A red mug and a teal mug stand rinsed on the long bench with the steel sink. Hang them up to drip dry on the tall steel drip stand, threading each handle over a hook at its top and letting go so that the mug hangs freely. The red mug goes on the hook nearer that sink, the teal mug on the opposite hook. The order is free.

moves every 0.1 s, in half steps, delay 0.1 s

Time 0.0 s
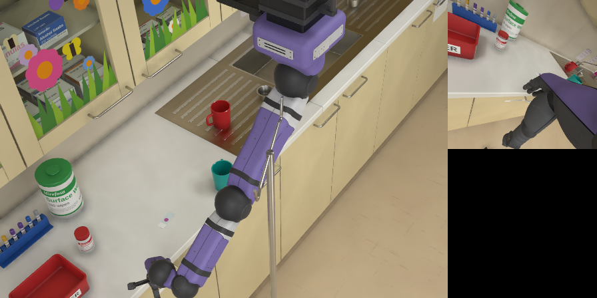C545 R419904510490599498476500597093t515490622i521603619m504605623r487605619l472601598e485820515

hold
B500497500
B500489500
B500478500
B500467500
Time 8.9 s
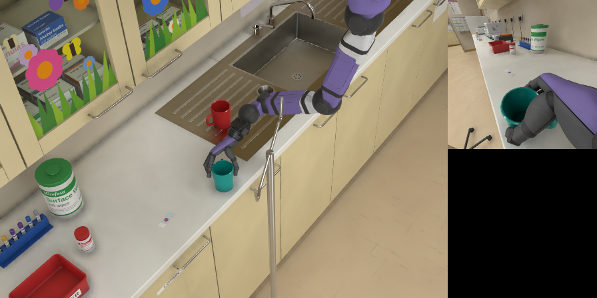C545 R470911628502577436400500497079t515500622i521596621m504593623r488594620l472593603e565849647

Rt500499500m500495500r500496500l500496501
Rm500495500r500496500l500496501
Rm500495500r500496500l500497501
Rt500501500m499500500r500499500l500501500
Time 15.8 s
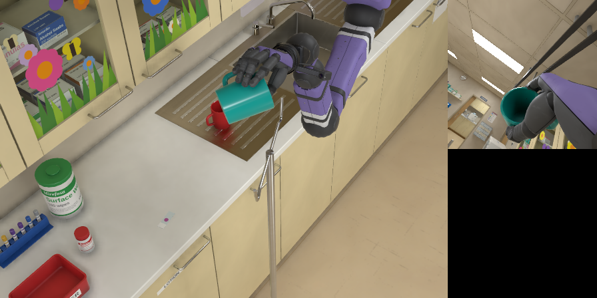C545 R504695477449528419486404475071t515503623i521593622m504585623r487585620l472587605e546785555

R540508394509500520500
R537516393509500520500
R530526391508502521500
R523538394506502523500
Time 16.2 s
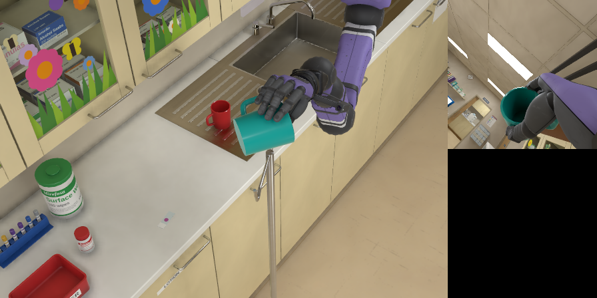C545 R512697454445527421499405468071t515503623i521593622m504585623r487585620l472587605e555778549

R510552400505504526500
R496566408505504526500
R478576427505506524500
R465580447504508522500
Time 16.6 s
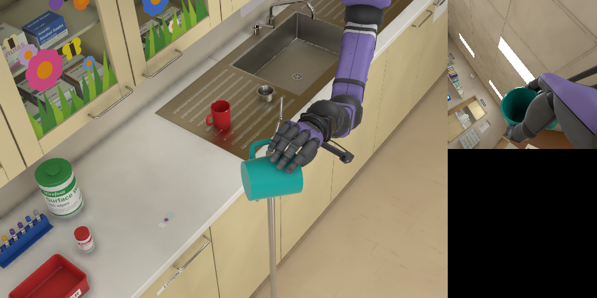C545 R513708434438520424515408463071t515503623i521593622m504585623r487585620l472587605e560773547

R457574469504508518500
R458558485504508516500
R464538496504508511500
R476528498502506506500
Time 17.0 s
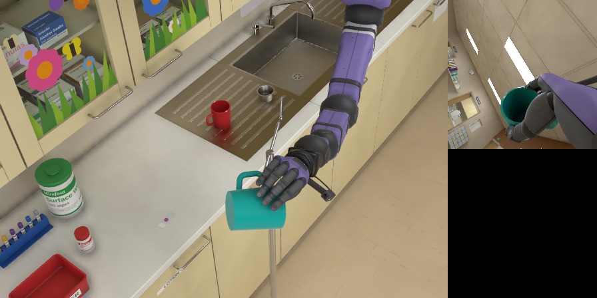C545 R505722428431514429524412459071t515503623i521593622m504585623r487585620l472587605e557774548

R483514500501504504500
R489510500
R494502500t499539492i500488502m500487499r501496500
R498500501
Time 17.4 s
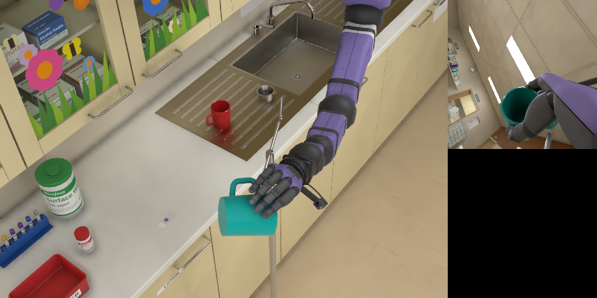C545 R502725428429513431524413458071t515503623i521593622m504585623r487585620l472587605e556774548

hold
hold
R506500504
R510502511500502500500
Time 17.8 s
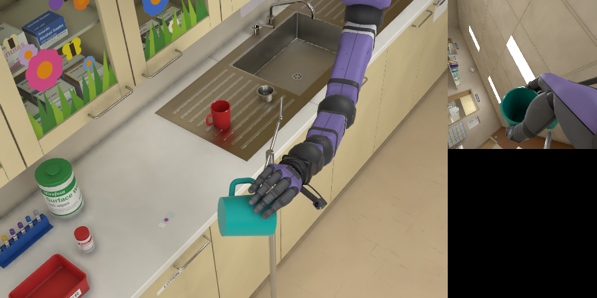C545 R502725428429513431524413458072t515503623i522593622m504586624r488585620l472587605e556774548

R514506514500504500500
R514506514500504500500
R514510514502506499500
R514516514501508497500
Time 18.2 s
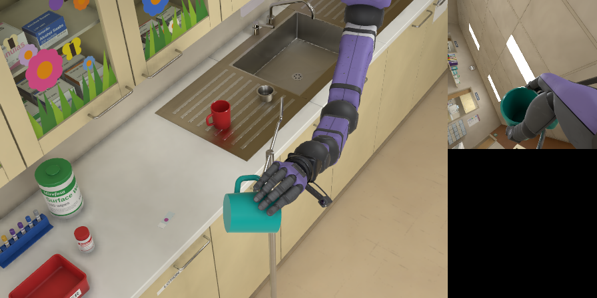C545 R504727431427514433523413457072t515503623i522593622m504586624r488585620l472587605e558780549

R510524511499506498500
R503528509497502499500
R501528508494502500500
R503524508490502502500
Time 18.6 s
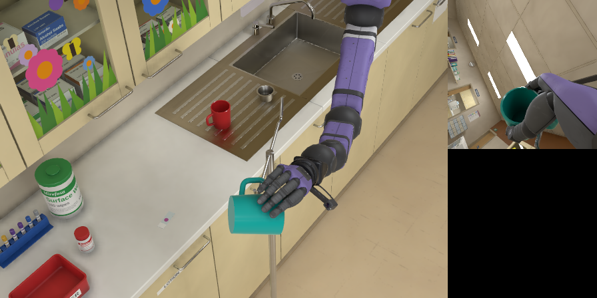C545 R506732434425515435520412457072t515503623i522593622m504586624r488585620l472587605e560786550

R504526505490502502500
R502526506494502500500
R500524504503504501500
R496522506512508504500
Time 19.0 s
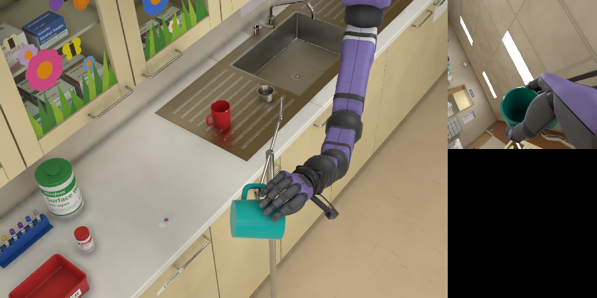C545 R506738435424511436519410462072t515503623i522593622m504586624r488585620l472587605e562791551

R496518506522512507500
R496522506528514507500
R494518507531514508500
R493518509532514507500
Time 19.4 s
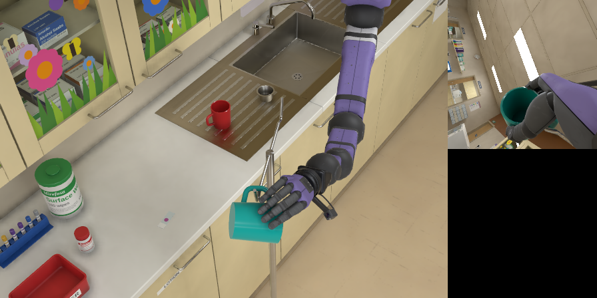C545 R505743437419518445519418446072t515503623i522593622m504586624r488585620l472587605e563793551

R495516510532514507500
R498514511532512505500
R498512511532512505500
R499512513534512507500
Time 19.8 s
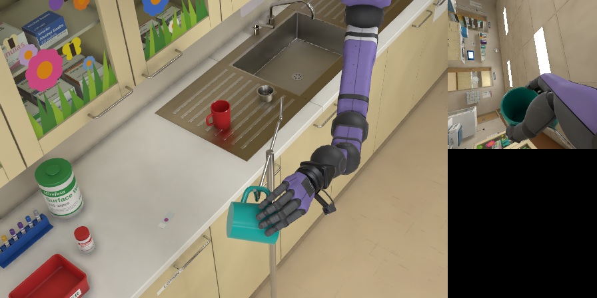C545 R504747439413525458516434427072t515503623i522593622m504586624r488585620l472587605e565791550

R500512513534510507500
R501512515534510507500
R502510516532510507500
R504510516530508506500i499488502r500496500
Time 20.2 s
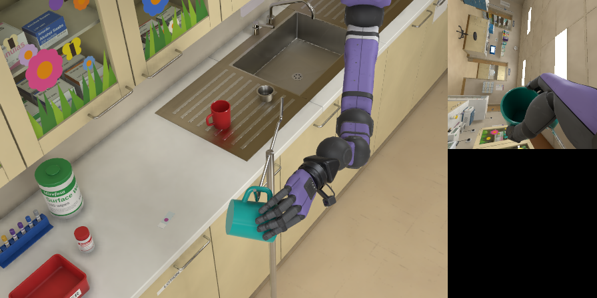C545 R504750443409530471513454412072t515503623i522593622m504586624r488585620l472587605e568787548

R503512514527508505500
R503508509523506504500
R503508508517504505500
R502508506511502502500
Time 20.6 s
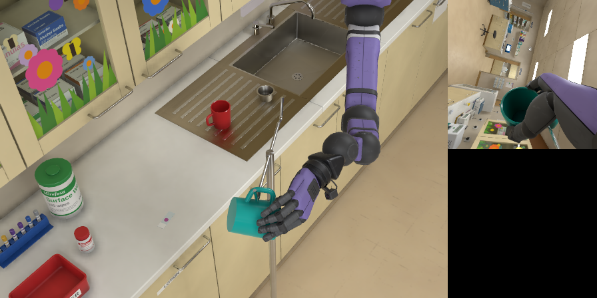C545 R504752446407531481510472405072t515503623i521593622m504586624r488585620l472587605e571783546

R503506503507502502500
R503502501505502502500
hold
hold
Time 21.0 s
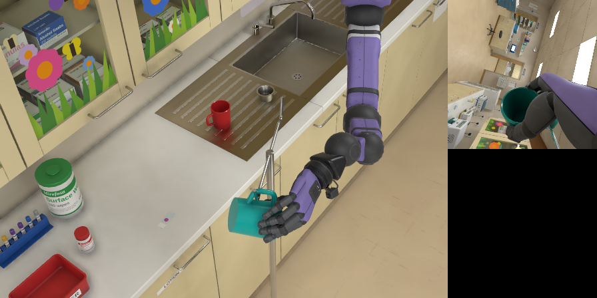C545 R505754447406531484509477403072t515503623i521594622m504586624r488585620l472587605e572782546

hold
hold
hold
R499498498
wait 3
R500500500t499530496i499491502m500489499r500497500
Rt499510500i500497501m500496500r500499500
Rt500499500i500501500m500501500r500501500l500501500
Rt500498500i500502500m500502500r500502500l500502499
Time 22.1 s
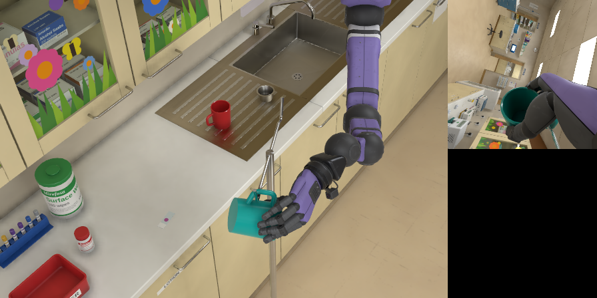C545 R505754447406531484509477403073t515503623i521594622m504586624r487585620l472587605e572782546

Rt500497500i500503500m500504500r500504500l500504499
Rt500497500i500503499m500504500r500505500l500504498
Rt500490498i500508497m500514499r500515500l500510495
Rt500487498i500509497m500515499r500517500
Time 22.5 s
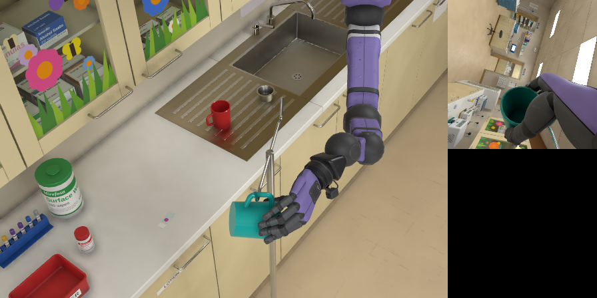C545 R505754447406530484509477403080t515498623i521597621m504590624r487588620l472590604e572782546

Ri500506498l500508496
Rt500497500i500501500l500505497
R502500499t500502501
R518494502t500504501i500498501
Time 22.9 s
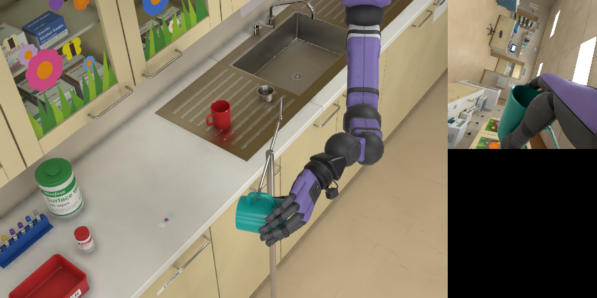C545 R505754447406530484509477403093t515486621i522605618m504604623r487605620l472600599e572782546

R536488506
R552482509
R557480511
R570476511
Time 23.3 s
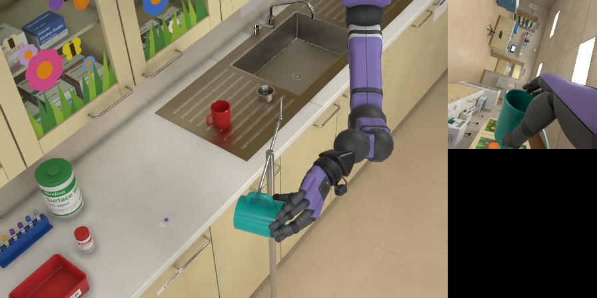C545 R511752448406530484509477403093t516490622i522603619m504605623r487605620l472601598e576782545

R578478516497500499500
R582500532487502500500
R576528551477506502500
R558556570471508502500
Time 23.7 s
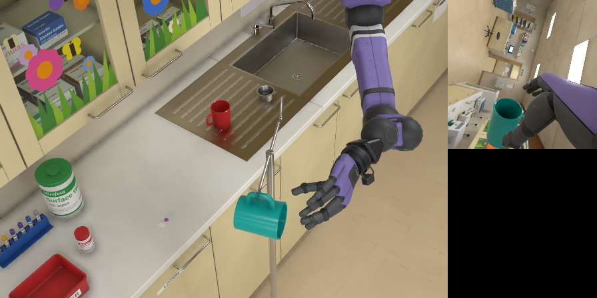C545 R527748452406530483509473404093t515490622i522603619m504605623r487605620l472601598e586784546

R535564583467508502500
R511570594468506499500
R499566596467506497500
R487562598469506497500
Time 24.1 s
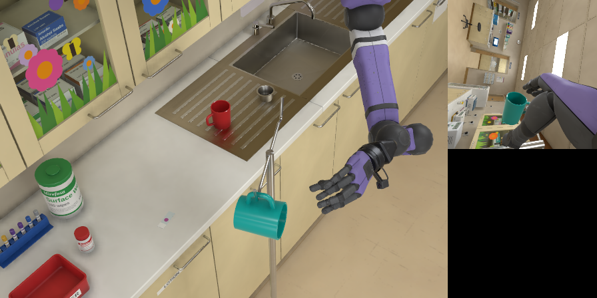C545 R535761468405526480505453412093t515490622i522603619m504605623r487605620l472602598e593810558

R481560599473506495500
R472558598475506494500
R467556595474504493500
R461556595476504492500
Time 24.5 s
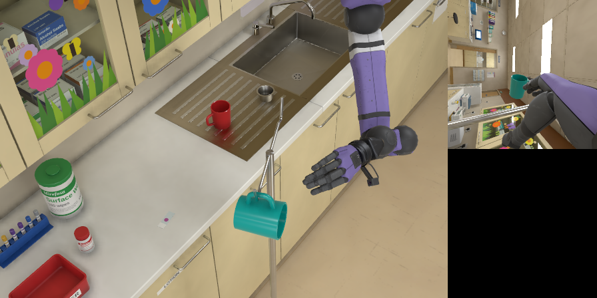C545 R532773488406525478500436424093t515490622i522603619m504605623r487605620l472602598e591830575

R454554596478504491500
R451550593479504489500
R447548592481502488500
R446546590481502488500
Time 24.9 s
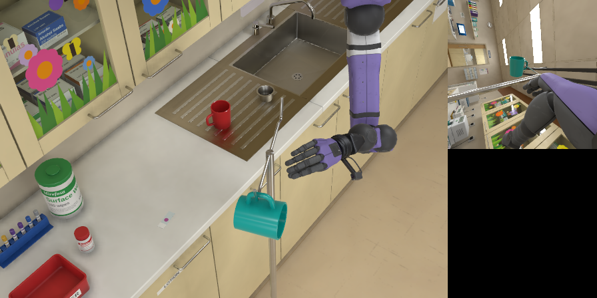C545 R523785508407528476494424436093t515490622i522603619m504605623r487605620l472602598e586843595

R444548591483504487500
R443544589483506487500
R441542588483506487500
R441542588484506487500
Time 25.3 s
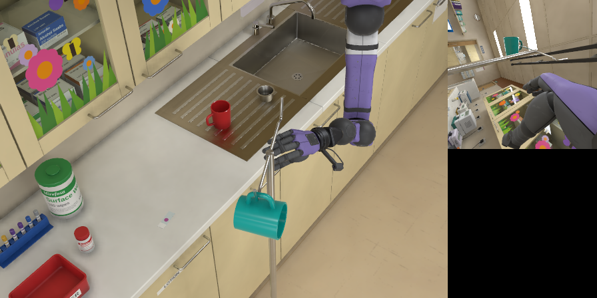C545 R511794527409533474485417447093t515490622i522603619m504605623r487605620l472602598e583849614

R439542589484508487500
R441540590484510487500
R441540590484510485500
R444538591484512485500
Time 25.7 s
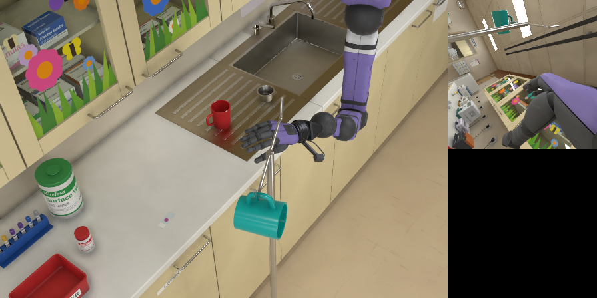C545 R499803545411538474475413458093t515490622i522603619m504605623r487605620l472602598e584852629

R445540593486512486500
R448540591486514486500
R450540595484514487500
R452540594484514487500
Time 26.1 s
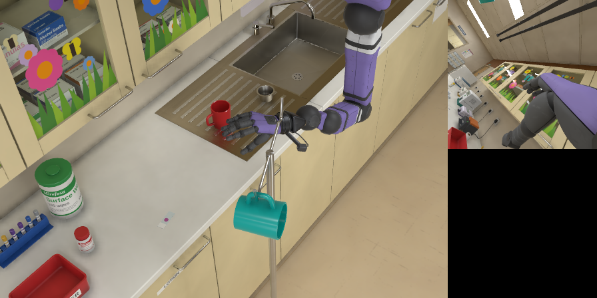C545 R487812565414545477462412470093t515490622i522603619m504605623r487605620l472602598e589852640

R454542596484516487500
R458544594484516487500
R461544595484516487500
R462546599483518487500
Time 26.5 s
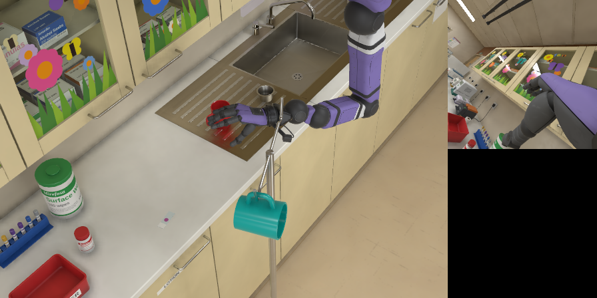C545 R477821585416551480451414485093t515490622i522603619m504605623r487605620l472602598e596851644

R466544598483518487500
R468546599483518487500
R471546600481518488500
R473548601481518488500
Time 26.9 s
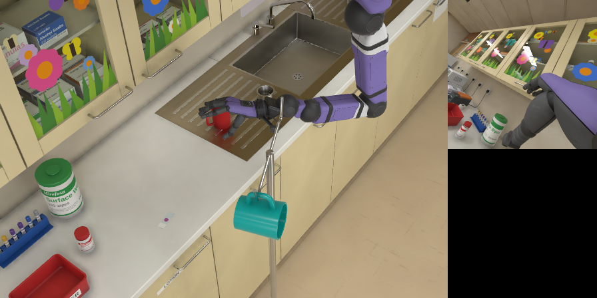C545 R470830606419556484443418502093t515490622i522603619m504605623r487605620l472602598e602850642

R478548602481518488500
R480548601481516488500
R482548601481516488500
R484550602481516490500
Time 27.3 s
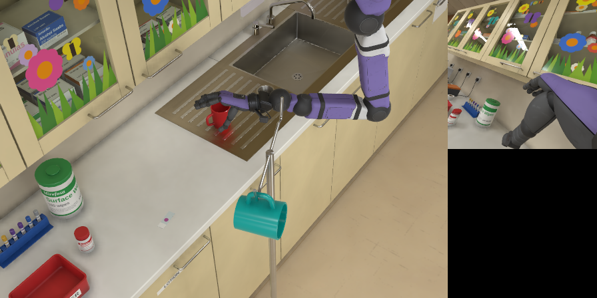C545 R465841627422561485437425521093t515490622i522603619m504605623r487605620l472602598e604850636

R489552602479516491500
R493552603479516491500
R493550603479516491500
R497550601479514491500
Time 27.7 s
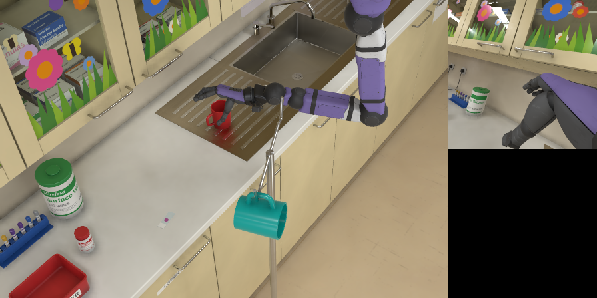C545 R463851649425564484435434539093t515490622i522603619m504605623r487605620l472602598e600851632

R499552603478514491500
R504552603478514491500
R506550602478512491500
R508550604478510491500
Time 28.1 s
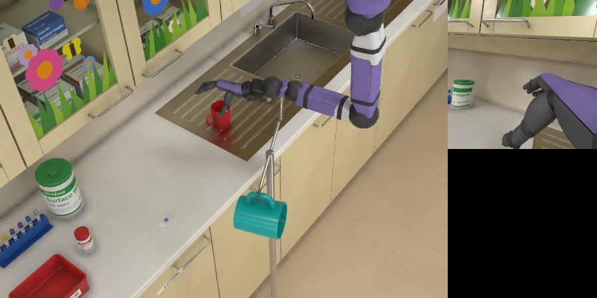C545 R462862671427566481436446555093t515490622i522603619m504605623r487605620l472602598e592852631

R510552603478510491500
R516554601478510491500
R520556599475508490500
R523558598474508488500
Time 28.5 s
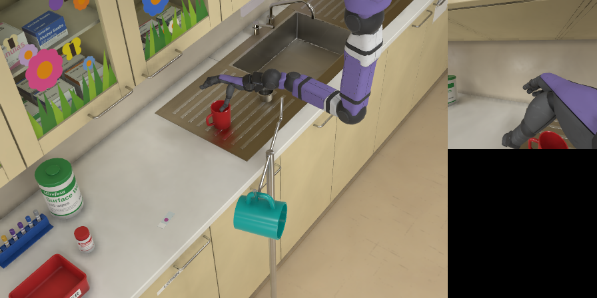C545 R465873692429566475438459567093t515490622i522603619m504605623r487605620l472602598e583852638

R527558597474508488500
R532560586474508486500
R532560580474506486500
R529554562476506487500
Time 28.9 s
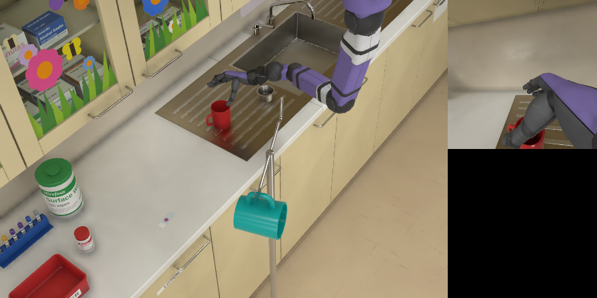C545 R471886712433566466439478577093t515490622i522603619m504605623r487605620l472602598e576850652

R527546550479506489500
R520536531484504491500
R513524523489502493500
R509516512492500495500
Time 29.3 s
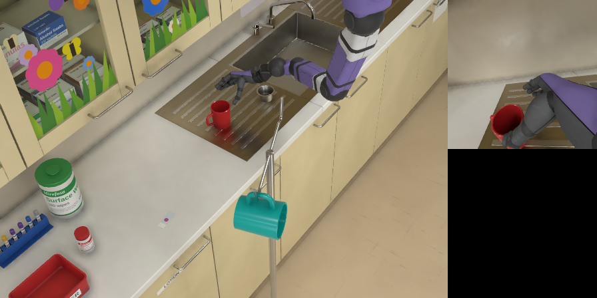C545 R476896722437565458441495581093t515490622i522603619m504605623r487605620l472602598e573847663

R507510506
R503504503
hold
hold
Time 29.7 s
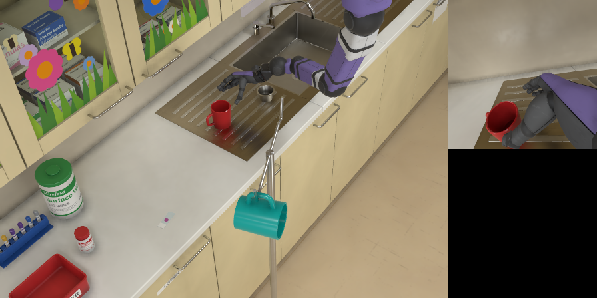C545 R478898724438565455441500581093t515490622i522603619m504605623r487605620l472602598e572846666

hold
R493514486500504500500
R485530471499508498500
R482538462499508498500
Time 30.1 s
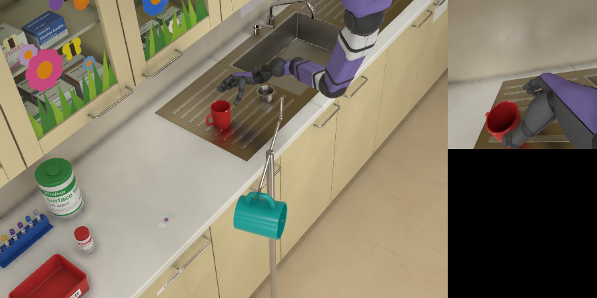C545 R477900722437565456443500582093t515490622i522603619m504605623r487605620l472602598e572846665

R482534468500508500500
R478532474
R477530477
R476520487
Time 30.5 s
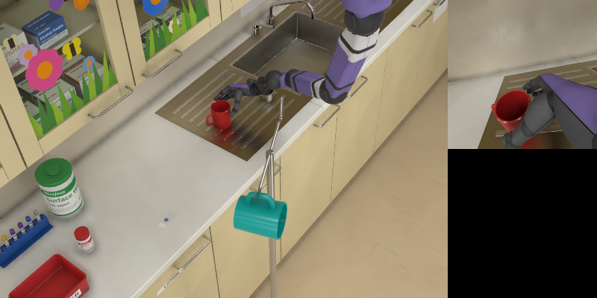C545 R472907716436565459446501584093t515490622i522603619m504605623r487605620l472602598e572848659

R484516491
R489512493
R494508496
hold
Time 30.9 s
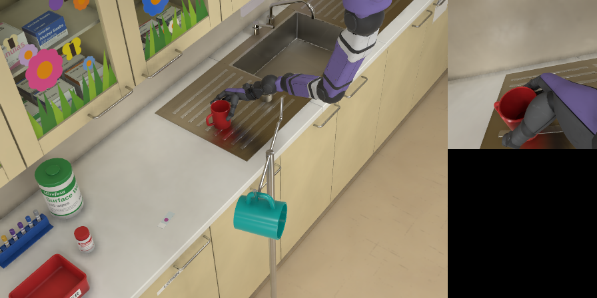C545 R469910714436565459446500584093t515490622i522603619m504605623r487605620l472602598e570847660

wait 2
Rt500505500i500496501m500495500r500495500l500497502
hold
Rt500505500m500495500
Rt499505500m500495500r500497499l500497502
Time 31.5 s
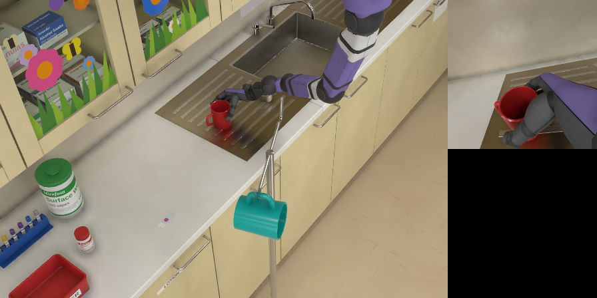C545 R469911714436565459446500584092t516494622i521600620m504601623r487601620l472599600e569847660

Rt499505500m500495500r500496500l500497502
Rt500504500i500498501m500495500r500496500l500496502
Rt500505500i500490503m500495500r500495500l500496502
Rt500504500i499500500m500495500r500496500l500496502
